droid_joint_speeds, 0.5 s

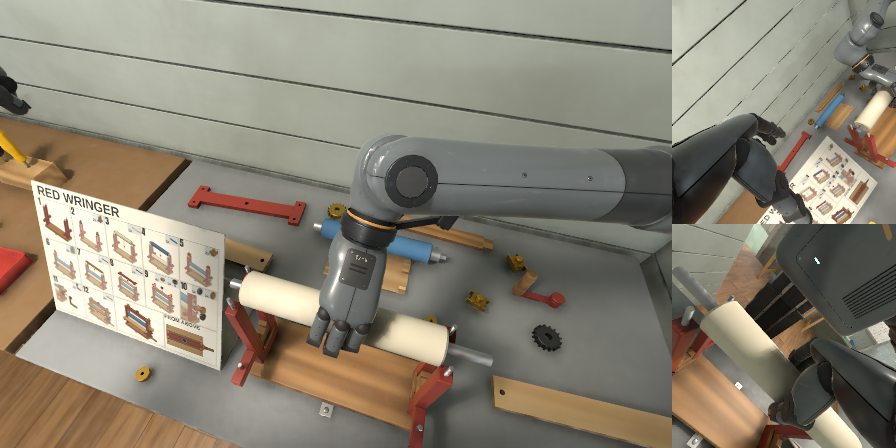R joints 68 58 -63 134 121 -76 -84, 305 -13 259, 6 19 -98, -97 25 -1, 34, tips 16 20 123, 26 69 124, 6 72 124, -15 74 121. L joints 3 77 53 128 113 -104 8, 370 349 524, 1 -1 -100, -82 57 -1, 96, tips 17 13 122, 29 -106 123, 6 -107 125, -18 -107 121. Torso joints 697. Base. Head 0 50. Camera 127 0 686, 64 0 -77, 0 -100 0

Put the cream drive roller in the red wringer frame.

[-0.10, -0.04, -0.13, -0.02, -0.18, 0.06, -0.05, 0.80, 0.000, 0.000, 0.000, 0.002, 0.002, 0.000, 0.000, 0.000, 0.000, 0.000, 0.000, 0.000, 0.00, 0.00, 0.00, 0.00, 0.00, 0.00, 0.00, 0.00, 0.000, 0.000, 0.000, 0.000, 0.000, 0.000, 0.000, 0.000, 0.000, 0.000, 0.000, 0.000, 0.000, 0.000, 0.000, 0.000, 0.00, 0.00]
